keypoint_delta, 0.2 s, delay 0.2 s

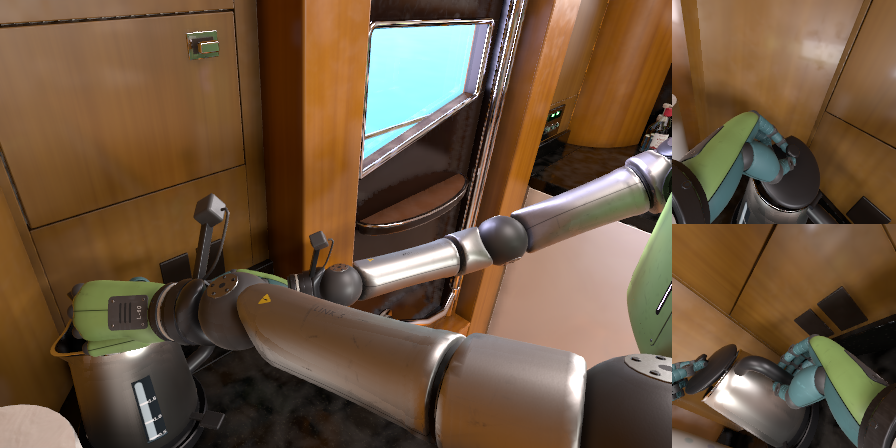R -184 498 531, -68 8 -72, -73 1 69, 17, tips 15 32 124, 22 63 125, 4 64 124, -12 65 122, -28 62 109. L -265 383 427, -46 58 67, 89 23 40, 1, tips 17 -34 123, 16 -56 124, 6 -44 66, -10 -41 58, -21 -40 53. Camera 640, 2 53 85, 100 -4 0

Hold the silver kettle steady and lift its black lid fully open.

R500500500490500510512500490t503529488i499483494m500493497r500494498l500500500 L524478526465511464475505470t501470487i505526487m500500497r500500498l500499499
